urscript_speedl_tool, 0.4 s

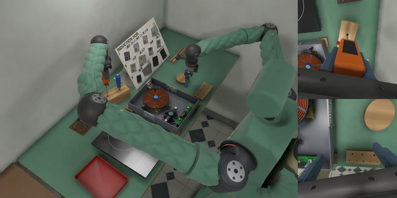R 245 1157 1186, 0 100 0, 30 0 95, 110. L -241 1044 1102, 0 100 0, -60 0 80, 42. Base. Camera 1289, 0 75 66, 100 0 0

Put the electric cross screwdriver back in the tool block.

speedl(in_tool([0.000, 0.000, 0.000, 0.00, 0.00, 0.00]), a=5) # right
rq_move(0) # right
speedl(in_tool([0.001, 0.001, 0.067, 0.00, 0.00, 0.00]), a=5) # left
rq_move(181) # left
set_base([0.000, 0.000, 0.000])
